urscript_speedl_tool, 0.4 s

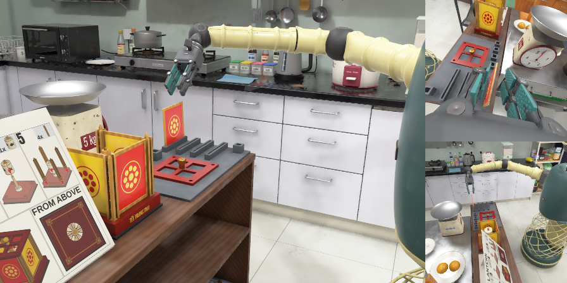R -113 266 1359, -32 62 -71, -90 4 44, 32. Base. Camera 468, 0 31 95, 100 -1 0

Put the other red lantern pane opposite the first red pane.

speedl(in_tool([-0.009, 0.004, 0.007, 0.02, 0.00, 0.00]), a=5)
rq_move(182)
set_base([0.000, 0.000, 0.000])
